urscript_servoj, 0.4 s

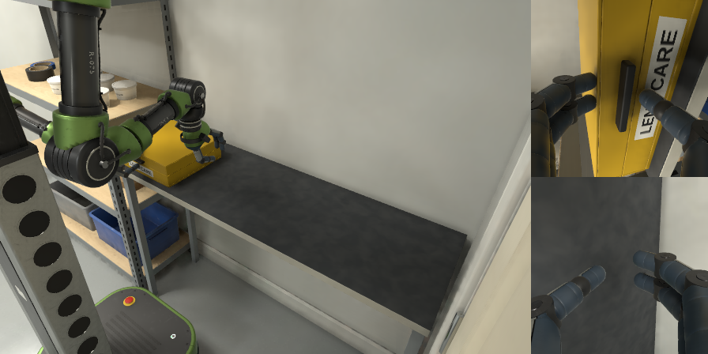R joints -10 -23 123 0 -100 10, 397 -179 167, 64 0 -77, 77 0 64, 26, tips 0 -22 145, 12 21 147, -12 21 146. L joints -65 -36 99 -36 -55 84, 313 129 70, 95 0 -31, -31 0 -95, 39, tips 0 27 145, 12 -29 147, -12 -29 147. Torso joints 779. Base. Camera -318 -882 718, 68 49 -54, 59 -81 2
servoj([-0.1791, -0.4012, 2.1473, 0.0039, -1.7483, 0.1827]) # right
rq_move(203) # right
set_thumb([0.000, -0.022, 0.145]) # right
set_index([0.012, 0.021, 0.147]) # right
set_middle([-0.012, 0.021, 0.146]) # right
servoj([-1.1382, -0.6200, 1.7254, -0.6299, -0.9535, 1.4694]) # left
rq_move(176) # left
set_thumb([0.000, 0.027, 0.145]) # left
set_index([0.012, -0.029, 0.147]) # left
set_middle([-0.012, -0.029, 0.147]) # left
set_torso([0.779])
set_base([0.000, 0.000, 0.0000])

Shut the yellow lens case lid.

servoj([-0.1790, -0.4007, 2.1480, 0.0039, -1.7496, 0.1827]) # right
rq_move(180) # right
set_thumb([0.000, -0.030, 0.145]) # right
set_index([0.012, 0.029, 0.147]) # right
set_middle([-0.012, 0.029, 0.146]) # right
servoj([-1.1351, -0.6215, 1.7286, -0.6304, -0.9526, 1.4666]) # left
rq_move(167) # left
set_thumb([0.000, 0.035, 0.145]) # left
set_index([0.012, -0.030, 0.146]) # left
set_middle([-0.012, -0.030, 0.146]) # left
set_base([0.000, 0.000, -0.0001])
